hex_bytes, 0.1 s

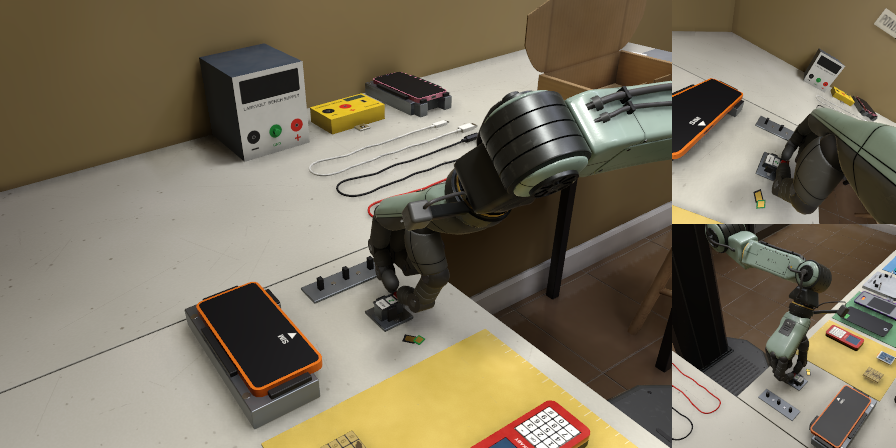R 45 441 558, -15 99 -5, -43 -2 90, 0, tips 22 42 129, 24 68 130, 8 52 86, -13 48 77. Camera 461, -3 52 85, 100 6 0

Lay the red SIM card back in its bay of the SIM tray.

800800800800800800FE5800800800800800800800800800800800800
